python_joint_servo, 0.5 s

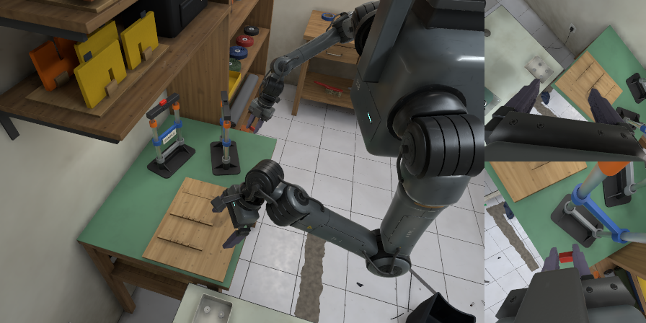R joints -22 66 -14 110 -39 -27 27, 339 -397 205, 31 13 -94, 84 -49 22, 29. L joints -10 3 -5 133 -26 -98 -126, 407 202 372, 42 5 -90, 36 -93 12, 94. Torso joints 696. Base. Camera 370 645 1088, 0 -69 -73, -100 -5 5
right.servo_j([-0.383, 1.157, -0.243, 1.913, -0.685, -0.464, 0.471])
right.gripper.move(0.029)
left.servo_j([-0.183, 0.047, -0.086, 2.319, -0.460, -1.717, -2.202])
left.gripper.move(0.094)
torso.move(0.696)
base.move(0.000, 0.000, 0.000)

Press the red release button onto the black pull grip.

right.servo_j([-0.739, 1.241, 0.139, 2.042, -0.505, -0.286, 0.762])
right.gripper.move(0.000)
left.servo_j([-0.183, 0.049, -0.087, 2.319, -0.461, -1.717, -2.200])
